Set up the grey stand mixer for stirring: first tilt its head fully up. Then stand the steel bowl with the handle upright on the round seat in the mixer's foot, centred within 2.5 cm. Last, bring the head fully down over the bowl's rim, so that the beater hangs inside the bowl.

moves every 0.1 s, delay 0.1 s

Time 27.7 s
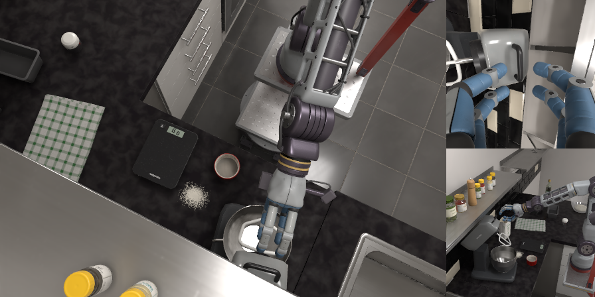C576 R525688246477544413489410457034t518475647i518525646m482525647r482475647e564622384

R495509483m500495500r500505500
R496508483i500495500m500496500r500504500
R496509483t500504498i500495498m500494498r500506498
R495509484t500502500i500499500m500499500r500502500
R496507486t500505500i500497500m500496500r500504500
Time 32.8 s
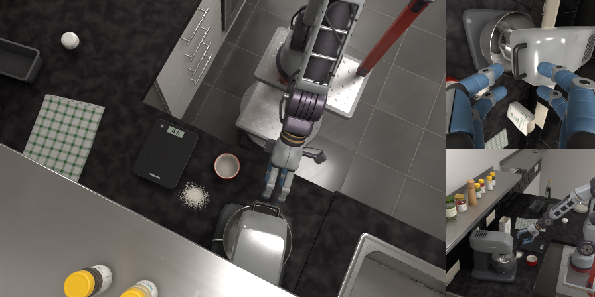C576 R534730280482575436483434427047t518469647i518532647m482532646r482470647e565622387

R503469510507500497500t500490500i500510500m500510500r500489500
R501478507506501496500i500506500m500506500
R500488503504501497500
hold
hold
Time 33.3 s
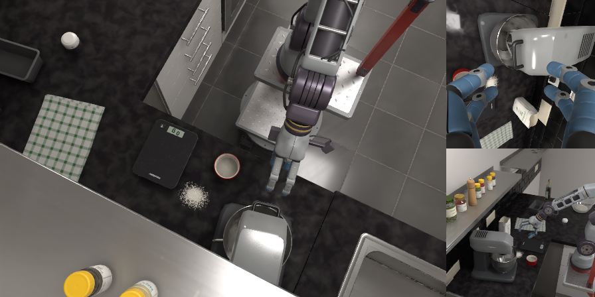C576 R535718285485582444479443421070t518457647i518543647m482543647r482457647e569623400

hold
hold
hold
hold
hold
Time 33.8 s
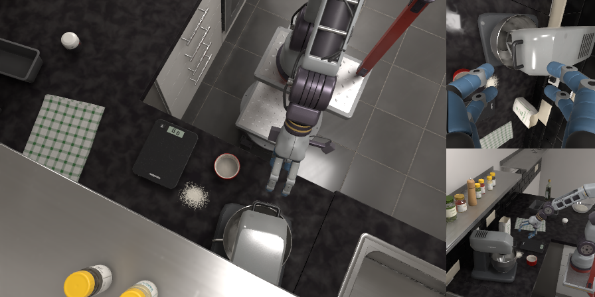C576 R535718284485582445479443421070t518457647i518543647m482543647r482457647e569623399

hold
hold
